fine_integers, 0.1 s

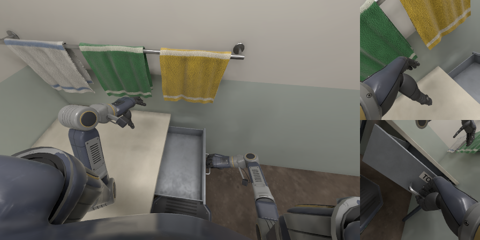R 323 -135 688, -1 42 -91, -4 91 42, 0, tips 15 47 121, 20 54 126, 5 48 123, -12 51 122, -29 61 109. L 411 252 1022, 23 -13 -96, -96 16 -25, 96, tips 15 12 123, 21 -105 124, 4 -106 125, -13 -107 122, -28 -104 102. Base. Head 9 54. Camera 104 12 1455, 57 9 -81, 15 -99 0
32335,-13539,68848,585,-30651,-6766,0,1476,4725,12118,1991,5397,12579,455,4824,12344,-1237,5139,12230,-2860,6105,10928,41058,25174,102208,-19404,23185,-3781,9600,1465,1233,12255,2081,-10542,12430,418,-10620,12528,-1276,-10705,12189,-2793,-10450,10213,0,0,0,1493,9485

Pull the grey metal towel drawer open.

32371,-14488,68906,470,-30675,-6758,0,1800,6668,11126,1979,3473,11701,449,4495,12131,-1145,4815,12078,-2854,5902,10926,41035,25131,102235,-19405,23185,-3782,9600,1469,1252,12249,2076,-10566,12423,424,-10639,12525,-1270,-10701,12193,-2798,-10400,10258,-4,-1,0,1490,9488
